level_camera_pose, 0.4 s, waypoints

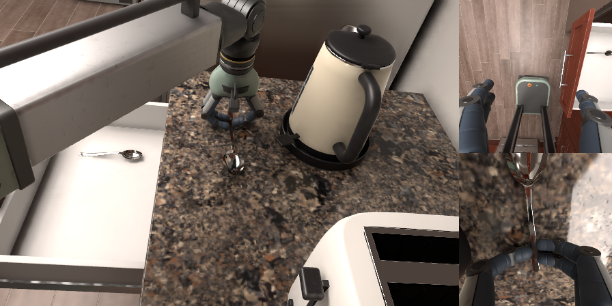R 69 524 598, 5 100 5, -100 5 -3, 5, tips 0 -13 129, 12 8 130, -12 9 130. L -522 334 532, 0 100 0, 100 0 2, 126, tips 0 75 145, 12 -74 147, -12 -74 147. Camera 1435, 9 71 70, 99 -13 0
R517631399505600505400505497005t500500500i500500500m500500500 L369584383500600500600500502126t500500500i500500500m500500500

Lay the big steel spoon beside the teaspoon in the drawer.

R514629396502600502400502497000t500506497i500498499m500495497 L370584383
